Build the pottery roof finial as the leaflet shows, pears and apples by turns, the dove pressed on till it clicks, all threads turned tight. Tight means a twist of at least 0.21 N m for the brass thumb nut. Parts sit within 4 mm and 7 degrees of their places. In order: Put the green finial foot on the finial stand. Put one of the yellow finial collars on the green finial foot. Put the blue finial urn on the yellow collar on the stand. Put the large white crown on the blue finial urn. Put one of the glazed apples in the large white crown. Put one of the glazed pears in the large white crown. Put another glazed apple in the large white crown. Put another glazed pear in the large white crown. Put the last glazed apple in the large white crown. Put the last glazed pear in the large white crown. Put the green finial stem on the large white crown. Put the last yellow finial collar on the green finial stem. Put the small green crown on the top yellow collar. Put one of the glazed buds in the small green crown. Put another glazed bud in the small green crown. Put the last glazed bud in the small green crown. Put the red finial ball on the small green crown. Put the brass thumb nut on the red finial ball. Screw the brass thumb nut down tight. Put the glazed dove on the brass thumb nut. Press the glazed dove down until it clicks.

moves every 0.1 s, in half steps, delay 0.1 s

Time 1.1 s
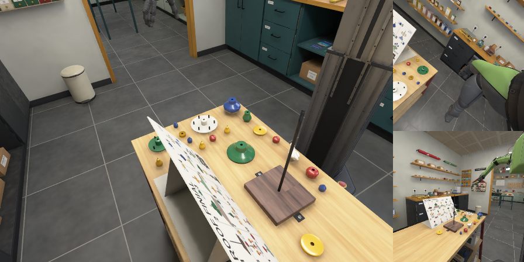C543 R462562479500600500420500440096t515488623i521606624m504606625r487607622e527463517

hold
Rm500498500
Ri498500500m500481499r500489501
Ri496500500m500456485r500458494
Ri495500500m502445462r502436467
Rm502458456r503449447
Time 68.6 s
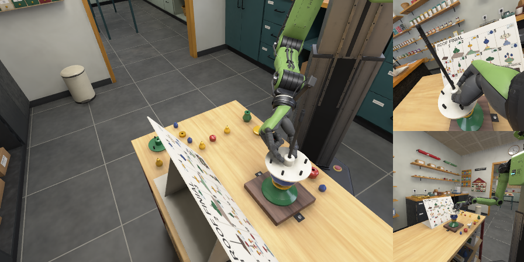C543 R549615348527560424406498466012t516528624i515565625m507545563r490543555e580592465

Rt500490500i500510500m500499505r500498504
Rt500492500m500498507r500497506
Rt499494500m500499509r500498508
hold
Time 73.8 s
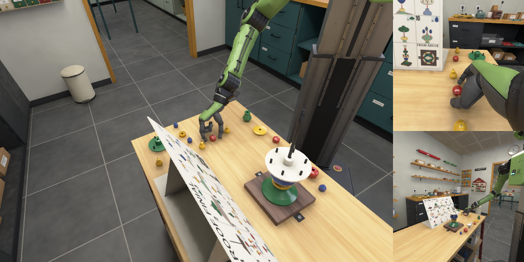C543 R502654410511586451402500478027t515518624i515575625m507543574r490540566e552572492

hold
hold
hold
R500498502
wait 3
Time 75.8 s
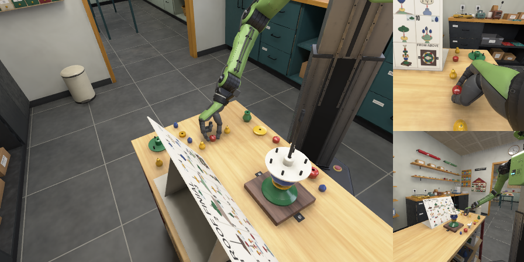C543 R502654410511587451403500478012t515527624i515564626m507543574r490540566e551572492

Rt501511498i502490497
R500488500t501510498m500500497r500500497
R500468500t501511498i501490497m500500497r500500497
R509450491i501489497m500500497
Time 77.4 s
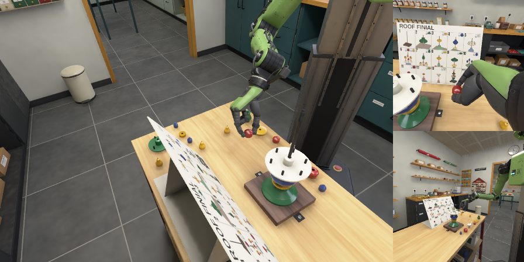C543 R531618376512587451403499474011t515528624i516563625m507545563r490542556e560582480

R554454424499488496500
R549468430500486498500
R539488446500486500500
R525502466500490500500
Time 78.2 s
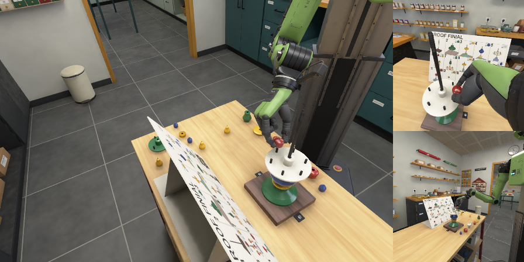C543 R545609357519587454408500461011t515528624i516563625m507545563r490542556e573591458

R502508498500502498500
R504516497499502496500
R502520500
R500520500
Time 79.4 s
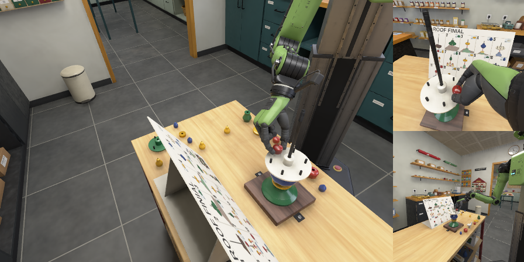C543 R545615356521586454408501461011t515528624i516563625m507545563r490542556e574591459

Rt500503499i500497499r500501500
Rt500499500i500501500r500499500
Rt500498500i500502500r500499500
Rt500497500i500503500
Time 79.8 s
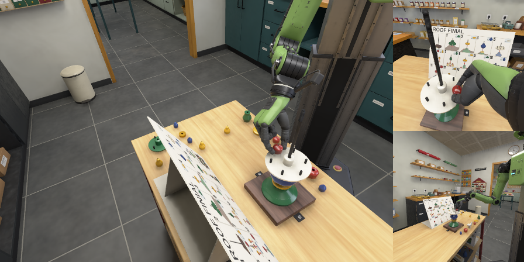C543 R545615356521586454408501461012t515527624i515564625m507545563r490543556e574591459

Rt500497500i500503500
Ri500503500m500500501r500500501
R500500500i500503500m500499505r500499505
R502500502m500500506r500498506
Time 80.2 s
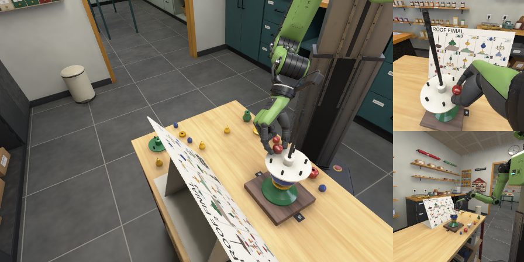C543 R545615356521586454408502461017t515524624i515567625m507545563r490542556e574591459

R514498510500498500500m500500506r500498506
R525498519500496500500m500500506r500499505
R535498521500492500500m500499504
R541498518500490500500m499500503
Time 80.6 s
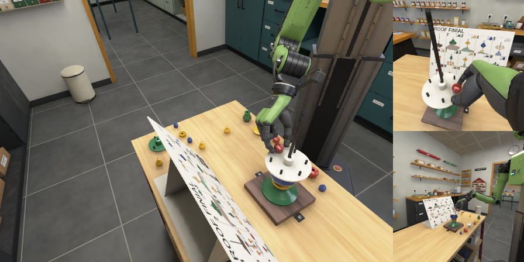C543 R547615358522586454409502460019t515524624i515570625m507544571r490540564e576591462

R540500510500490500500
R535496503500492500500m500500501
R520478501
R505460505498502500500
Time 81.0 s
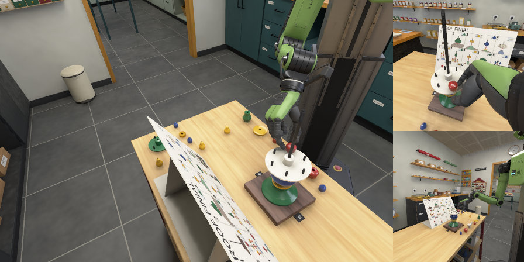C543 R555615361525586456411501454019t515524624i515570625m506544573r490540565e581592465

R493458519496504503500
R487470538497504505500
R477498564495504507500r500500501
R462524584495502509500
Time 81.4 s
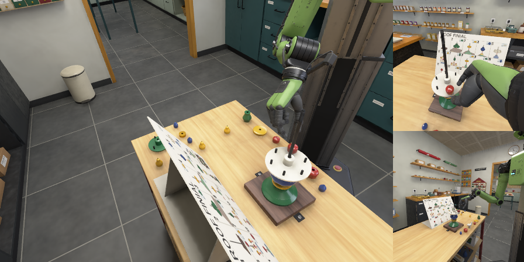C543 R555607365522586454411499455018t515524624i515570625m507543574r490540565e578591469

R452542590497500507500
R449548584499496504500
R446554576501492504500
R444556573502490502500
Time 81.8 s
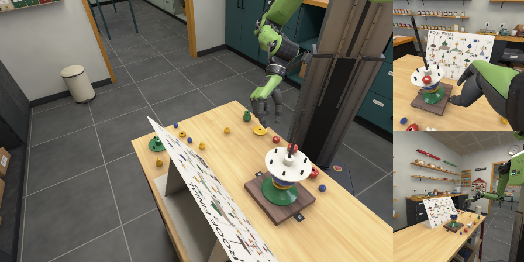C543 R545614383518586452411493455018t515524624i515570625m507543574r490540566e563579492

R443558571504490499500
R441558571504488497500
R439556571504488497500
R438552574505490495500
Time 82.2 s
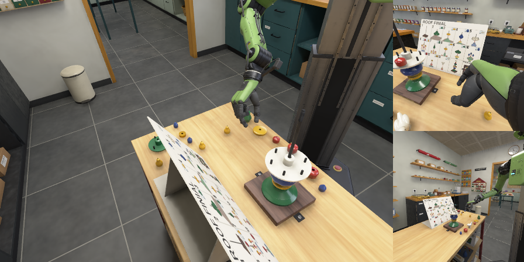C543 R533627399522587455415495448018t515524624i515570625m507543574r490540566e547561503

R438548576503490495500
R438546578503490495500
R441542581502490498500
R445536581502490498500
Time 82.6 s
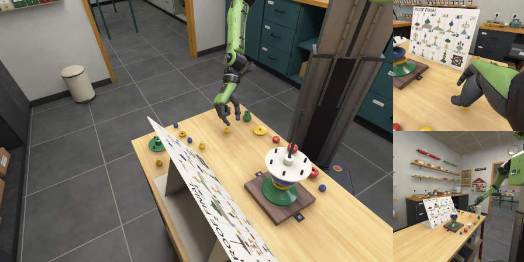C543 R520637416529587460419499441018t515524624i515570625m507543574r490540566e540551505

R453526569
R467516551500496500500
R484508527
hold
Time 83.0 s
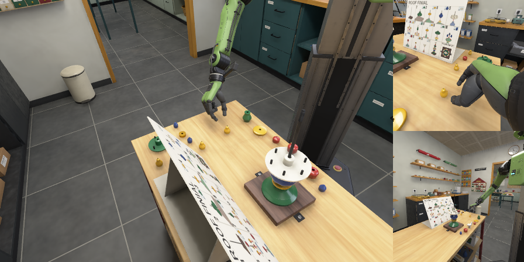C543 R510643430532587461422500437018t515524624i515570625m507543574r490540566e539548506

R500500500
R502500498500500500500
hold
hold
R500500500
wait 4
R502500500
hold
hold
hold
R512508486500508500500t500495500i500505500
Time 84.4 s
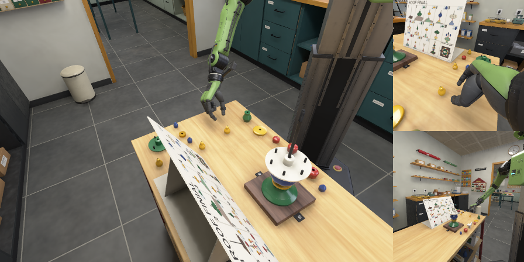C543 R510644431532587461423500437018t515524624i515570625m507543574r490540566e539548506

R522514473500514500500
R527520466500518500500
R525528466500522500500
R522532469500520500500
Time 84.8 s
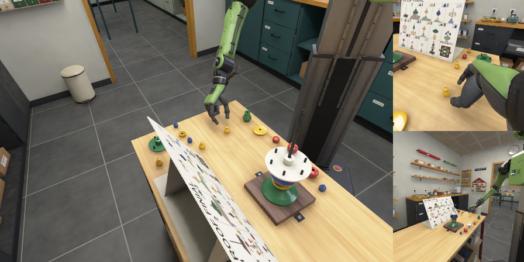C543 R513646427528587459417500444025t515519624i515575625m507543574r490540566e543554506

R516532473500516500500
R511528480500512500500
R508522487500508500500
R505512493
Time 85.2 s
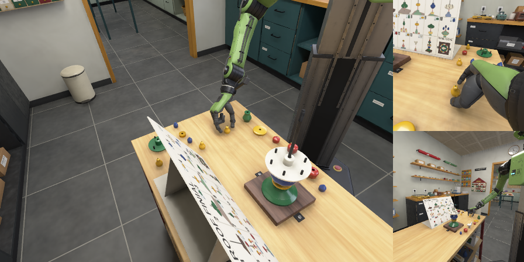C543 R517653421523586455411500455026t515519624i515575625m507543574r490540566e552565504

R502504498
hold
hold
Rt499505500i499496500
Rt499506500i500496500
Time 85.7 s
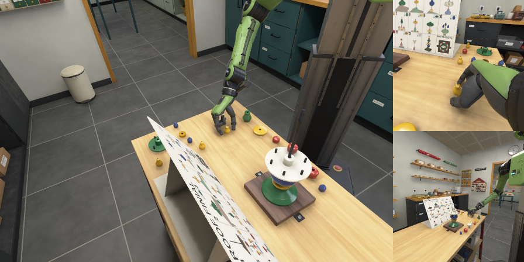C543 R517655420522586455410500456026t516519624i515575625m507543574r490540566e554567503

Ri500495500
Rt499505500i500495500
Rt499504500i500495500
Rt499504500i500495500
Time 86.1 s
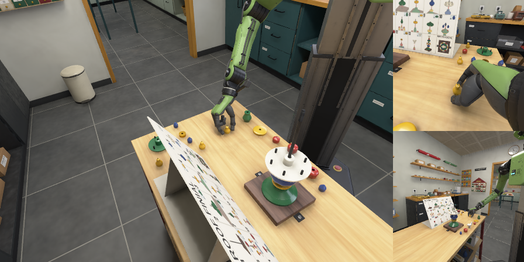C543 R517655420522587455410500456017t516524625i515569625m507543574r490540566e553566503

Rt499505500i500495500
Rt499505500i500495500
Rt499505500i500495500
Rt499503499i500497499
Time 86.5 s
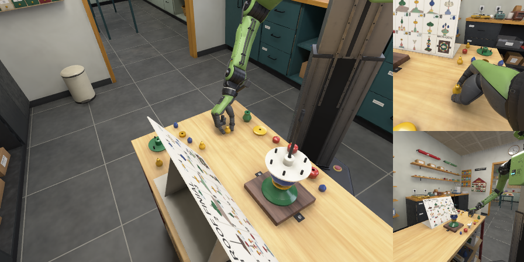C543 R517654420522587455410500456011t516528625i515564626m507543574r490540566e553566503

Rt500507498i501494498m500500499r500501499
Rt500511497i502490497m500500497r500500497
R500498498t500509498i501493498
R500480498500496500500t499505499i500496499m500500497r500500497
R501460494500492500500t500505499m500500497r500500497
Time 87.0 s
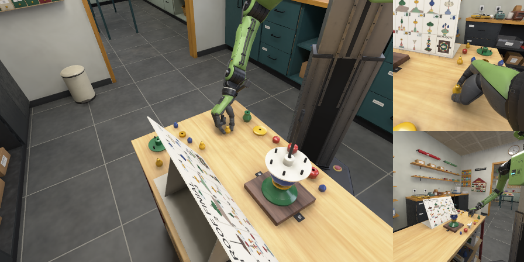C543 R517654420522587455410500456010t515529625i516563625m507544571r490540564e553566503

R511448476502496498500m500500497r500500497
R524444454502504498500m500500497r500501498
R535446434500508500500i501495499
R542448423498510502500t501507498i501493498m500500498r500501499
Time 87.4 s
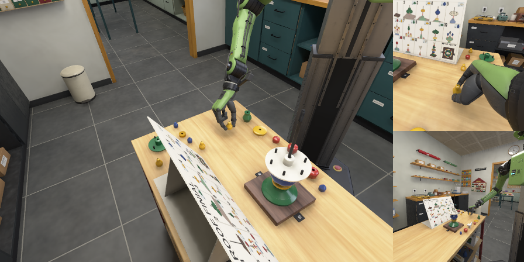C543 R520645415524587456411501454010t515529625i515564625m507544568r490540560e548560505

R545448419498510502500t501508498i501492498m500501498r500501498
R545446421498510502500t501509497i501491497m500500497r500501497
R543446421498510502500t501510497i501490497m500501497
R541446421498508502500t502511497i502489497r500501498
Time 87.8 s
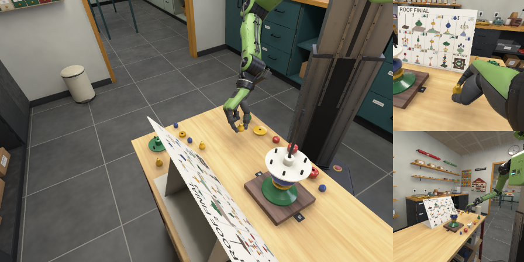C543 R528633398519587454408499461010t515529624i515563625m507544565r490542558e553568500

R539444420t501511497
R539444418500504500500
R535442418t501507498i501493498
R531442417500500498500t500504499i500496499
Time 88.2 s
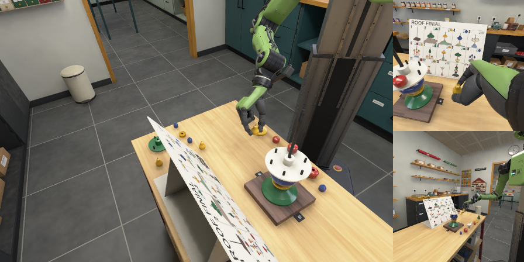C543 R537622381516587452406498466010t516529624i516563625m507545563r490543556e562581487

R528448415500496498500m500499502r500499501
R526456415500494498500r500499502
R520476428500492498500t501505499m500499503
R512496446502494498500r500500502
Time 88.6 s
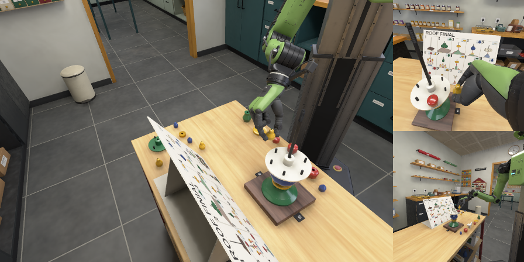C543 R543610363517586453407499464010t515529624i515564625m507544565r490542557e570589466

R506504473
R503500492500498500500
R500500502
R500500500
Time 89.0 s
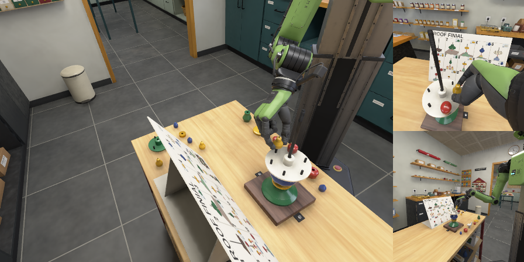C543 R545610356520587454408500461010t516529624i515564625m507544566r490542559e573591458

hold
R500502498498498502500
R500502500499494506500
R500504502501492506500
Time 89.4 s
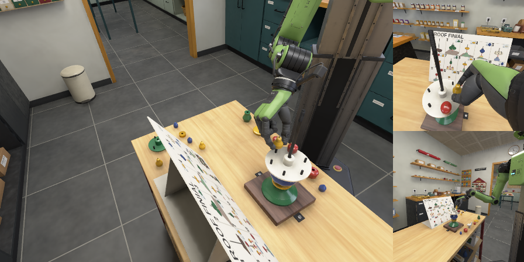C543 R544610356519587454408499460010t516529624i515564625m507544566r490542559e573591458

R500506500501494506500
R500514500501496504500
R500520500
R500522502498498500500
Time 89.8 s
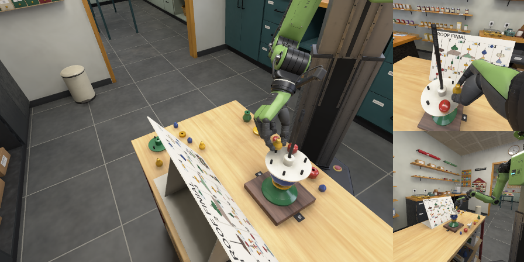C543 R544612356518588455410496456010t516529624i515564625m507544566r490542559e573591459

R500520502
R500512500
hold
hold
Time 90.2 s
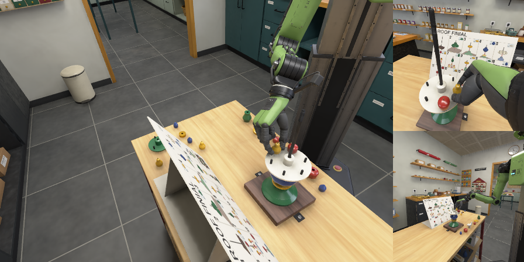C543 R544616356518587454411496455010t516529624i515564625m507544566r490542559e574591460

hold
Rt500502500i501497500
Rt500500501i500499500
Rt500498500i500501500
Rt500497500i500503500
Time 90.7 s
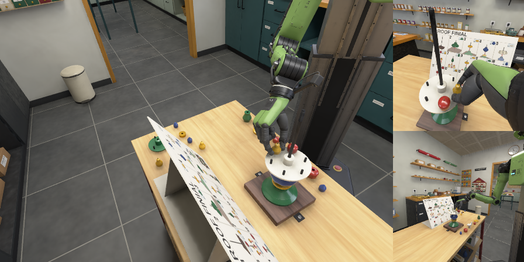C543 R544616356518587454411496455011t516529624i515565626m507544566r490542559e574591460

R500502500t500496499
hold
hold
hold
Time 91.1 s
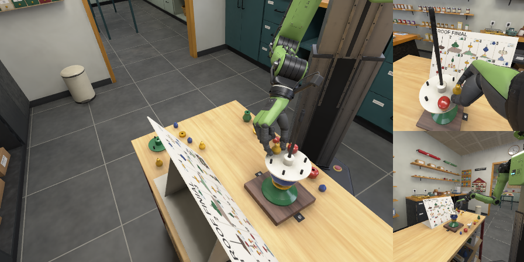C543 R544616356518587454411496455015t516526624i515567626m507544567r490542559e574591460

R507500505502498500500t499498500
R521500517502496500500t499498501
R532500524500494500500
R538502525500492500500
